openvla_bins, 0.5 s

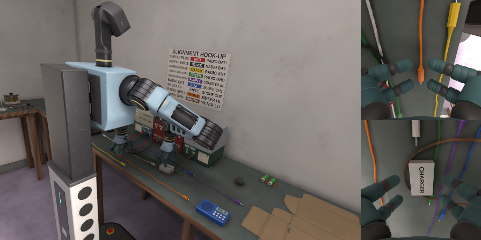R -73 234 1065, -11 94 32, 54 -22 81, 60, tips 19 -38 122, 19 39 122, -19 39 121, -19 -38 121. L -351 203 1156, -10 94 33, -63 20 -75, 20, tips 19 18 109, 19 -18 109, -19 -18 109, -19 17 109. Base. Camera 1403, 10 -94 -32

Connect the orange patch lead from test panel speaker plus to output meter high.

126 154 137 128 129 126 128 128 128 128 128 128 128 128 128 128 128 128 128 128 128 128 128 128 128 44 128 128 128 128 128 128 128 128 128 128 128 128 128 128 128
